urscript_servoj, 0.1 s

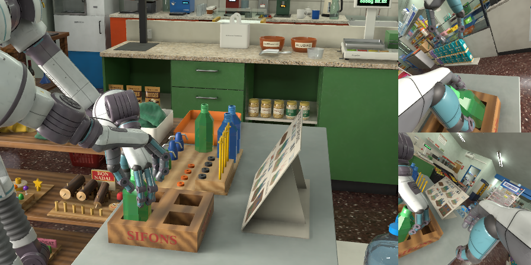R joints 41 105 -64 129 2 -9 83, 480 -445 256, 30 10 -95, 89 32 32, 49, tips 22 23 153, 30 93 154, 6 93 154. L joints 45 10 -66 111 28 -77 17, 452 -250 125, 0 0 -100, -51 86 0, 68, tips 21 -13 153, 34 -102 155, 9 -102 155. Torso joints 554. Camera 538 -1571 743, 6 95 -32, 100 -6 1
servoj([0.7206, 1.8314, -1.1147, 2.2510, 0.0433, -0.1646, 1.4487]) # right
rq_move(149) # right
set_thumb([0.022, 0.023, 0.153]) # right
set_index([0.030, 0.093, 0.154]) # right
set_middle([0.006, 0.093, 0.154]) # right
servoj([0.7890, 0.1790, -1.1517, 1.9381, 0.4875, -1.3490, 0.3010]) # left
rq_move(109) # left
set_thumb([0.021, -0.013, 0.153]) # left
set_index([0.034, -0.102, 0.155]) # left
set_middle([0.009, -0.102, 0.155]) # left
set_torso([0.554])

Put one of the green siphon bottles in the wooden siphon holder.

servoj([0.7895, 0.1787, -1.1518, 1.9378, 0.4882, -1.3504, 0.3009]) # left
rq_move(98) # left
set_thumb([0.021, -0.010, 0.153]) # left
set_index([0.034, -0.105, 0.155]) # left
set_middle([0.009, -0.106, 0.155]) # left
